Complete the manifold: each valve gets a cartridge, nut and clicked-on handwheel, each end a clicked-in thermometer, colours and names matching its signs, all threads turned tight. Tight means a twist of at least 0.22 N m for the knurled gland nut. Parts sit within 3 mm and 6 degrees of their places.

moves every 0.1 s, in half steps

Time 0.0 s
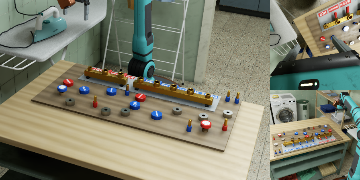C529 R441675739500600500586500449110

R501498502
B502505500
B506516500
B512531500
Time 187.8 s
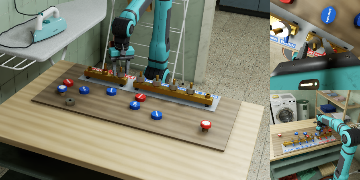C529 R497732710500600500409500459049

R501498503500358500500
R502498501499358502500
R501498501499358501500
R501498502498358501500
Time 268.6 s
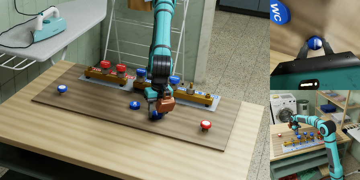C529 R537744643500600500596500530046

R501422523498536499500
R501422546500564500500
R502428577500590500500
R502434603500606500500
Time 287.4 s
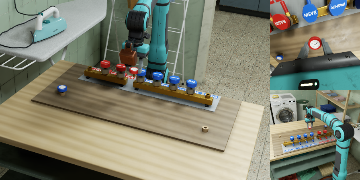C529 R509714684500600500593500464042

R393480589
R393484589
R393490589
R393494589
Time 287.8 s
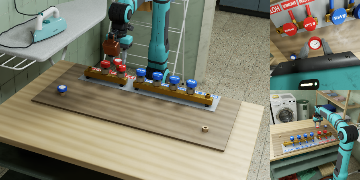C529 R491711699500600500593500463042

R393496589
R393498589
R396502586
R404508578
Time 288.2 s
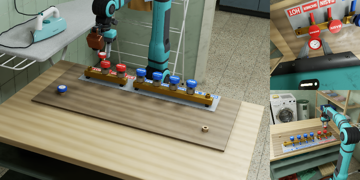C529 R473711714501600500593500463042

R422528565
R441550551
R460558535
R474550521
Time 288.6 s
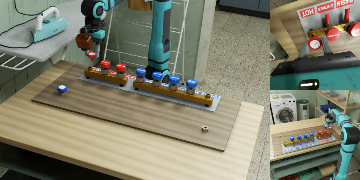C529 R462718723500600500593500463042

R487532511
R496514506
hold
hold
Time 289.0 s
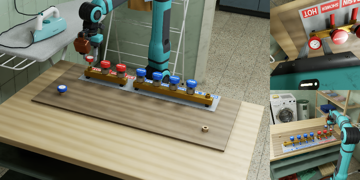C529 R460722725500600500593500464042

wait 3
R502496499
hold
hold
R503498501
hold
hold
R503508501
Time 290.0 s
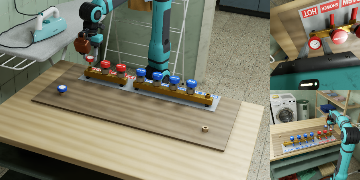C529 R460722725500600500593500463042

R503518501
R503524501
R500524500
R501524502
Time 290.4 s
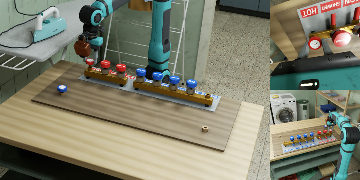C529 R460726725500600500593500463042

R501528502
R503530501498500501500
R503530501
R502530499
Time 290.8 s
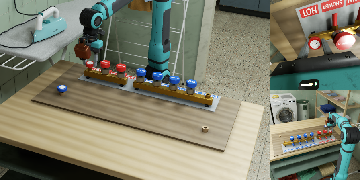C529 R460730725499600500593501463042

R502530499
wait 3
R503518501
R503508501
R503500501
R503496501
R503494501
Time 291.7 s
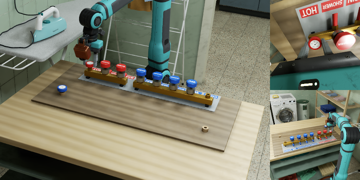C529 R460730725500600500593500464042

hold
hold
R503494501500500500517
hold
hold
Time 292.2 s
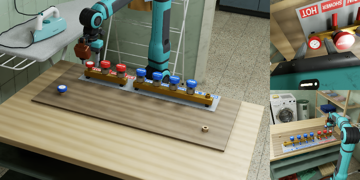C529 R460729725500600500593500464059

hold
R500494500
R500474500
R498454494
R488450479
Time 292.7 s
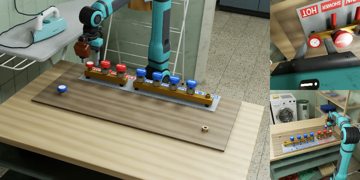C529 R460726724500600500593500464059

R474464456
R456486431
R443500410
R435512401
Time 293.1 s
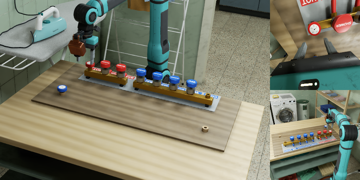C529 R453722714500600500593500463059

R434520397
R434524397
R435526399
R439526404
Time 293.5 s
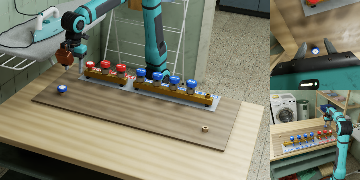C529 R442726697500600500593500464059

R444524412
R458518431
R470512452
R485504474
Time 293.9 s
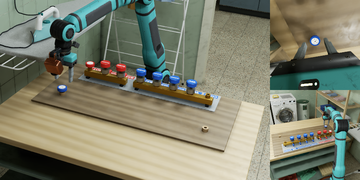C529 R433730683500600500593500464059

hold
R499498498
hold
hold
R502516499
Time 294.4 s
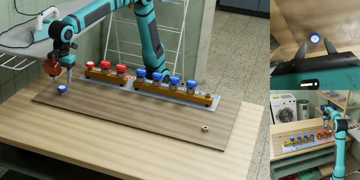C529 R432730682500600500593500464059

R502532499
R500546500
R501546502
R501536502
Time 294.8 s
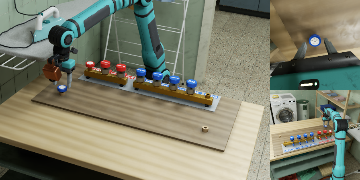C529 R432737682500600500593500464059

R503526501
hold
R503504501
hold
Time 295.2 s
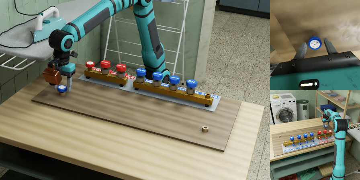C529 R432741682500600500593500464059

R501498502500500500460
R501498502500500500460
R501498502500500500460
R503498501500500500490
R503498501500500500490
R503498501500500500490
hold
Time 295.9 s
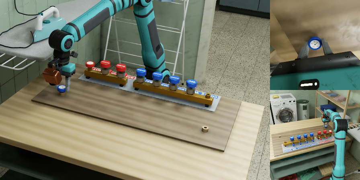C529 R432741682500600500593500464042

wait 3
R503470501
R504444500
R522430500
R545436500
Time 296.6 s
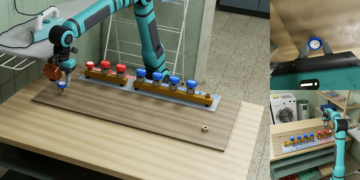C529 R433736682500600500593500464042

R580452496
R609462494
R630470492
R637472494
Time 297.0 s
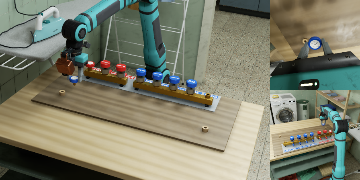C529 R449727681499600500593501464042

R637474494
R637474494
R637474494
R639474493
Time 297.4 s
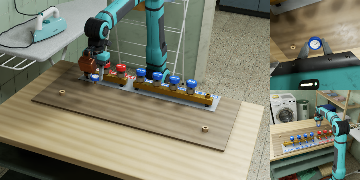C529 R469724679499600500593501464042

R639474493
R637476494
R637474494
R637474494
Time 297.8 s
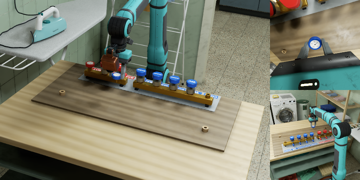C529 R496719678499600500593501464042

R637474494
R637474494
R635476494
R635474494499500498500
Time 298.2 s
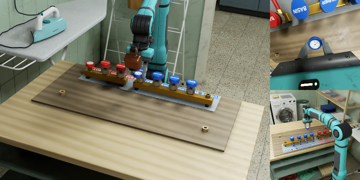C529 R519716676499600500593501464042

R635474494
R637474494
R637480494
R637484494
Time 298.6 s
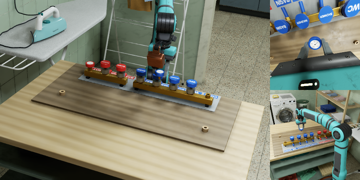C529 R540712675499600500593501464042

R637490494
R639494493
R639498493
R637498494
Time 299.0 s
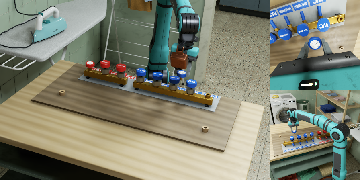C529 R566711674499600500593501464042

R631500494
R623506495
R601530495
R578550495
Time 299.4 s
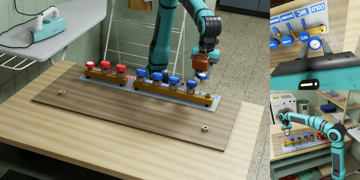C529 R587713672499600500593501464042

R551558499
R532550500
R516530502
R507512502
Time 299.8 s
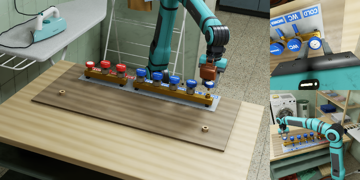C529 R595722672500600500593500464042

hold
hold
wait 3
R497496503
hold
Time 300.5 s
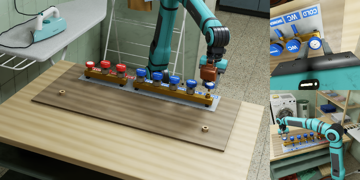C529 R595722672500600500593500464042

R498496505
hold
hold
hold
R499508503
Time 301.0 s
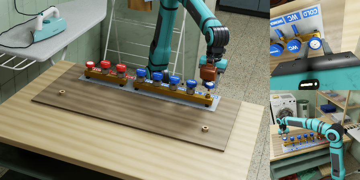C529 R595722672500600500593500464042

R498518501
R498524501
R501522502
R501522502
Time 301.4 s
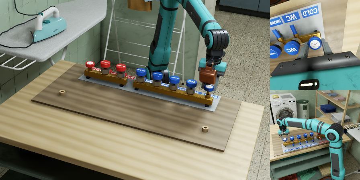C529 R595726672500600500593500464042

R499526503
R499528503
R499532503
R499532503
